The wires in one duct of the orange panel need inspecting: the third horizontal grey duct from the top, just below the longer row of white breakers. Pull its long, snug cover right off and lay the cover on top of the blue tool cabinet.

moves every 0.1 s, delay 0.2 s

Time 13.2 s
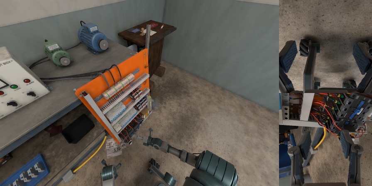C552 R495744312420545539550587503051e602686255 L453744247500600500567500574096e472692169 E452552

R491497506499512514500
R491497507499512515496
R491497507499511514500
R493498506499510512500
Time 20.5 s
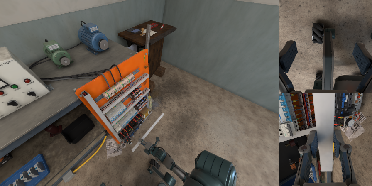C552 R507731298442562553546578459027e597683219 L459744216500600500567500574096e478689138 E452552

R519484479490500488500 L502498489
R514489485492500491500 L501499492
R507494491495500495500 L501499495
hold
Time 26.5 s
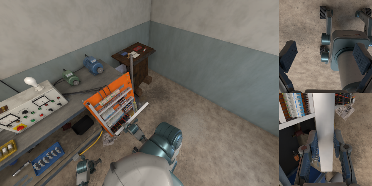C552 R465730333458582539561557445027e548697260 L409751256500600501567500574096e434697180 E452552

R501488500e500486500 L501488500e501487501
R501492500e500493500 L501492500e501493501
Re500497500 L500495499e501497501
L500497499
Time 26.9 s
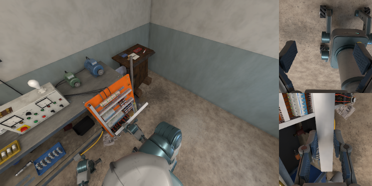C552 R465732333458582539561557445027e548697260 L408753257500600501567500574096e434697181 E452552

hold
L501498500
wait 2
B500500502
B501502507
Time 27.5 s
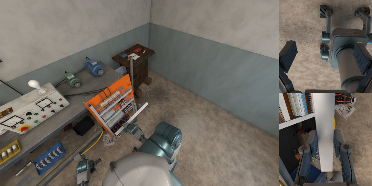C552 R465732333458582539561557445027e548697260 L408753256500600501567500574096e435697181 E452552

B502504513
B502506520
B502509527
B503511533
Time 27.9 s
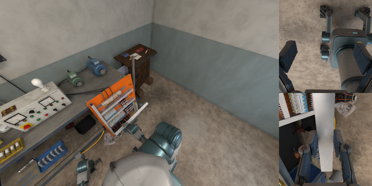C552 R465732333458582538561557445027e547697260 L408753256499600500567500574096e434697181 E452552

R499497497 B504513538
B504514544
B505515550
B505517556
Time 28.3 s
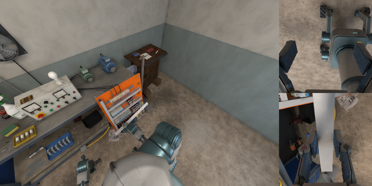C552 R464732332458582539561557445027e548697259 L408753256499600500567500574096e434697181 E452552

B506519561
B506521565
B506522568
B506523572
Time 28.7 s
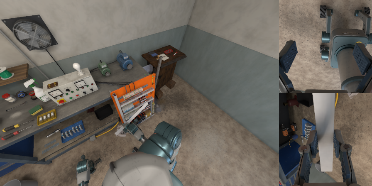C552 R464732332458582538561557445027e548697259 L408753256499600500567500574096e434697182 E452552

B507524575
B507525578
B507526580
B507526582
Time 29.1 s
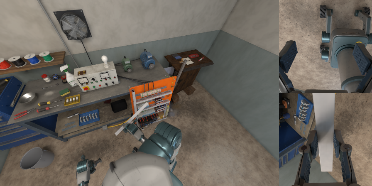C552 R465732332458582539561557445027e549697259 L408753256499600501567500574096e434697182 E452552

B507527583
B507527584
B507527585
B507527583
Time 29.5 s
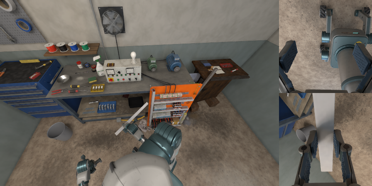C552 R465732332458582538561557445027e549697259 L408753256500600501567500574096e434697183 E452552

B507527582
B507526582
B506525579
B506524575
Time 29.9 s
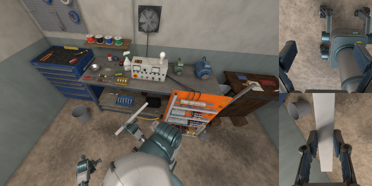C552 R465732332458582539561557445027e550697259 L408753256500600501567500574096e434697183 E452552

B506523573
B506522571
B506521565
B506520562
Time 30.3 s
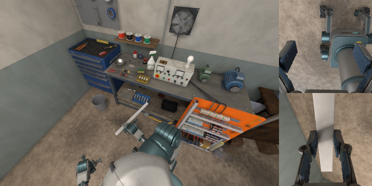C552 R465732333458582539561557445027e548697260 L409753256500600501567500574096e435697181 E452552

B505518557
B505516552
R502499500500500501500 B505515547
B504513540
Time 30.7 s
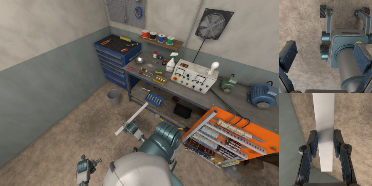C552 R465732333458582539561557445027e549697260 L409753256500600501567500574096e435697182 E452552

B503511534
B503509528
B502507522
B501505515
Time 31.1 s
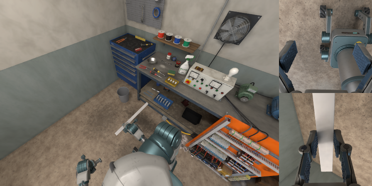C552 R465732333458582539561557445027e549697260 L409753257500600501567500574096e435697182 E452552

B501503509
hold
hold
hold
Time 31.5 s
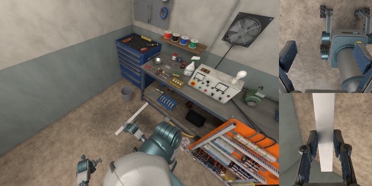C552 R465732333458582539561557445027e548697261 L409753257500600501567500574096e435697181 E452552

hold
hold
hold
hold
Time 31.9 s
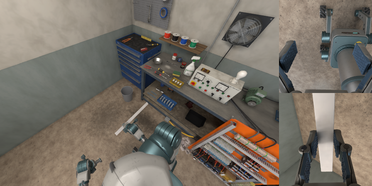C552 R465732333457582539561557445027e548697260 L408753256499600501567500574096e435697181 E452552

B503499500
B507498500
B511496500
B514495500
B518493500
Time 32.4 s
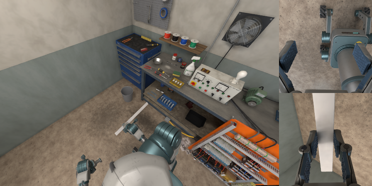C552 R465732333457582539561558445027e547697261 L408753257499600501567500574096e435697181 E452552

B522492500
B526491500
B530490499
B533489499
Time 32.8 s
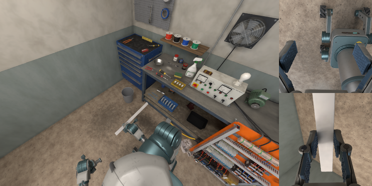C552 R465732333457582539561558445027e548697261 L408753257499600501567500574096e435697182 E452552

B537488500
B540486500
B542485499
B545484499
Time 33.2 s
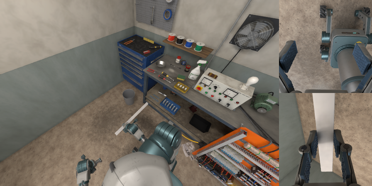C552 R465732333457582539561557445027e547697263 L408753257499600501567500574096e434697184 E452552

B549483500
B552482500
B555481499
B557481499
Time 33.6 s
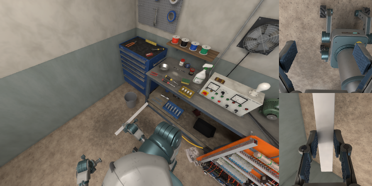C552 R465732333457582539561558445027e548697261 L408753257499600501567500574096e435697181 E452552

B560480500
B561479500
B563478499
B565478499
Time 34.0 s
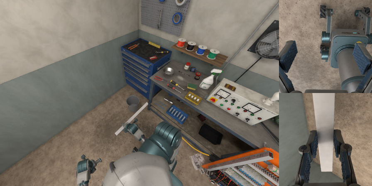C552 R465732333457582539561557445027e548697261 L408753257500600501567500574096e435697181 E452552

B566477499
B568477499
B569476499
B570476500
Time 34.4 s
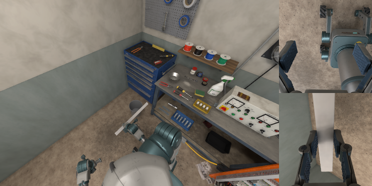C552 R465732333457582539561557445027e548697261 L408753257500600501567500574096e435697181 E452552

B571476500
B570476499
B571475499
B571475499
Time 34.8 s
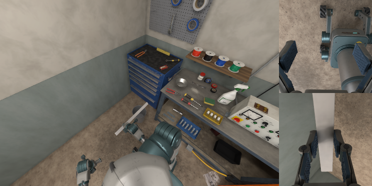C552 R465732333457582539561557445027e548697260 L408753256500600501567500574096e435697181 E452552

B571476499
B571476499
B569476499
B569476500
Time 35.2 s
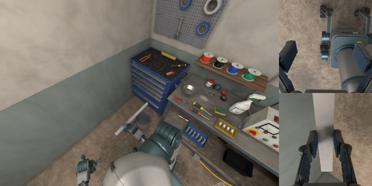C552 R465732333457582539561558445027e548697261 L408753257499600501567500574096e435697181 E452552

B568477500
B567477499
B565477499
B564478499
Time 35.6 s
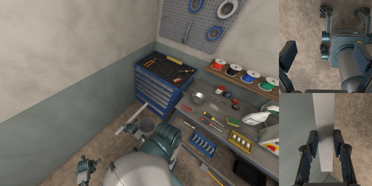C552 R465732333457582539561557445027e548697260 L408753256499600501567500574096e435697181 E452552

B562479499
B559480500
B558480500
B555481499
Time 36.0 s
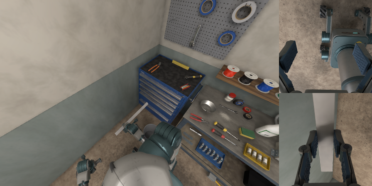C552 R465732333457582538561557445027e546697263 L408753256500600500567500574096e433697183 E452552

B553481499
B550483500
B547484500
B545485499
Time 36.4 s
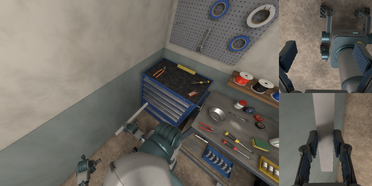C552 R465732333457582538561557445027e548697260 L409753256500600500567500574096e435697180 E452552

B541486499
B538487500
B534488500
B530489499
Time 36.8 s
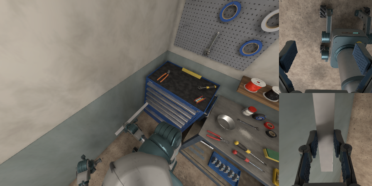C552 R465732332457582538561557445027e548697260 L408753256499600500567500574096e435697180 E452552

B527491499
B524492500
B520493500
B516494500
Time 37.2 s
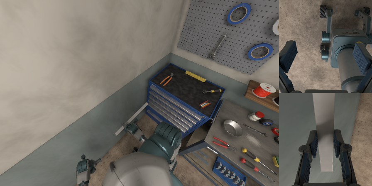C552 R465732333457582538561557445027e548697260 L408753256499600500567500574096e435697180 E452552

B512496500
B508497500
hold
hold
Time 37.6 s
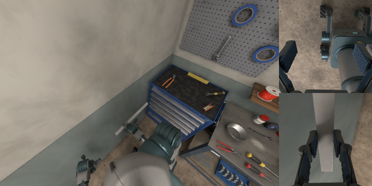C552 R465732332457582538561557445027e548697260 L408753256500600500567500574096e435697180 E452552

hold
hold
hold
hold
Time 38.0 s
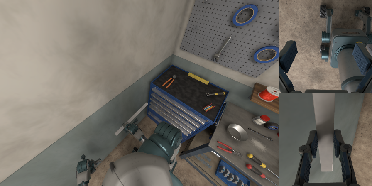C552 R465732333457582539561557445027e548697260 L408753256499600501567500574096e435697180 E452552

hold
hold
R501485502499499499500
R501471506498499497500
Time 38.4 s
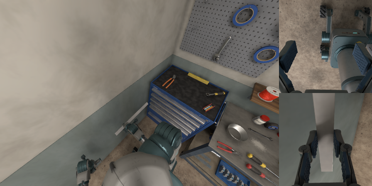C552 R465732333457582539561557445027e548697260 L408753256499600501567500574096e435697180 E452552

R502458509497499496500
R502450511497498495500e477508530
R502447511496498495500e471508538
R502449511496498495500
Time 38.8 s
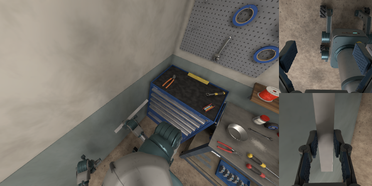C552 R465716336461585534565552444027e541699268 L408753256499600501567500574096e435697181 E452552

R503461508497498496500
R503475505498499497500
R504481504499499498500
R504482504499499498500
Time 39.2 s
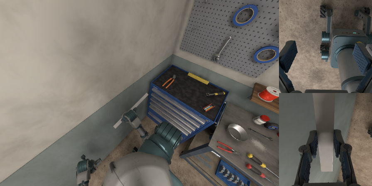C552 R466700340465589529569546443027e530701281 L409753256500600501567500574096e435697180 E452552

R502482505e500498531
R502482505499499499500e531492566
R506482505499498498500e553477594
R512482506498497497500e549465589
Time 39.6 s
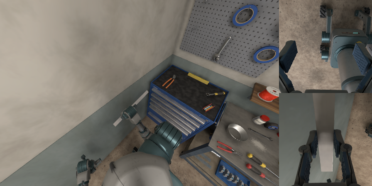C552 R467693342466590528570544443027e528700289 L409753256500600501567500574096e435697181 E452552

R514480507497497497500e533464567
R512478506497498498500e521467551
R515476507497498497500e519466544
R525470512497496495500e525460540
